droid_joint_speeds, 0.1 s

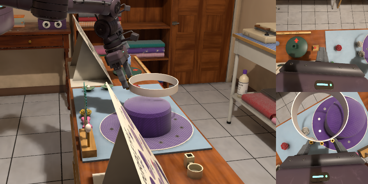R joints 83 16 -95 82 -77 -27 -14, 562 -45 134, 37 -7 -93, -19 -98 -1, 77. L joints 96 65 -106 110 -58 -23 -45, 547 292 182, 50 5 -87, 9 -100 0, 0. Torso joints 774. Base. Camera 587 -1229 546, 1 93 -36, 100 0 2

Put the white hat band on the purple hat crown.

[0.30, -0.11, -0.41, -0.08, -0.12, 0.32, 0.87, 0.38, 0.00, 0.00, 0.00, 0.00, 0.00, 0.00, 0.00, 0.99, 0.001, 0.000, 0.000, 0.00]
